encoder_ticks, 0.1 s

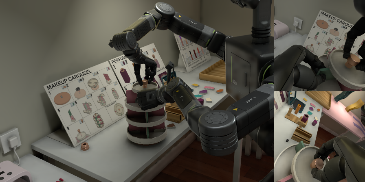R joints 124 25 -118 86 131 -115 -159, 416 -189 1055, 0 0 -100, -84 -54 0, 20, tips 15 29 124, 24 63 126, 6 64 125, -10 40 62, -21 40 56. L joints 83 29 -88 119 33 -46 124, 426 -117 1002, -9 -81 -57, -99 10 0, 1, tips 15 -37 124, 24 -53 126, 6 -53 125, -10 -43 56, -22 -42 51. Torso joints 270. Base. Camera 628 1063 1524, -13 -92 -37, -99 16 -6
3456,2330,710,3025,3540,743,236,20,15,29,124,24,63,126,6,64,125,-10,40,62,-21,40,56,2996,2376,1044,3405,2420,1527,3459,1,15,-37,124,24,-53,126,6,-53,125,-10,-43,56,-22,-42,51,270,0,0,2048

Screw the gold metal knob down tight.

3457,2367,674,2974,3676,810,478,5,17,46,119,22,52,122,6,57,123,-10,40,59,-21,40,54,2996,2375,1044,3405,2419,1528,3459,0,18,-55,117,21,-43,122,6,-46,121,-11,-43,56,-21,-41,52,271,0,0,2048
